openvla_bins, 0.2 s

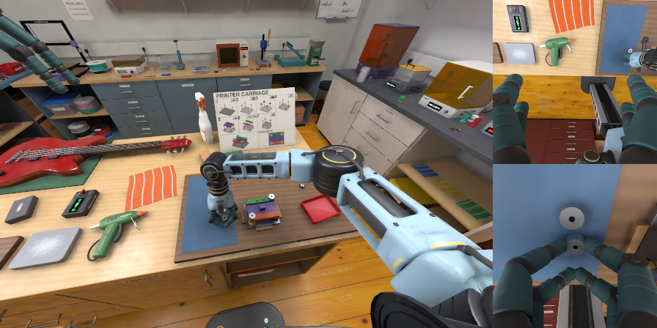R -77 200 574, 5 87 48, 99 -12 11, 14, tips 19 -14 130, 19 16 131, -19 6 127, -19 -6 127. L -372 -132 267, 0 71 71, 98 -12 12, 112, tips 19 66 131, 19 -66 131, -19 -66 131, -19 66 131. Base. Head -10 45. Camera 1449, 0 -70 -71

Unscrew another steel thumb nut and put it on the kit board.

128 125 125 128 128 128 1 128 119 132 128 141 134 128 134 131 128 122 131 128 128 128 128 128 128 255 128 128 128 128 128 128 128 128 128 128 128 128 128 128 128 128 128
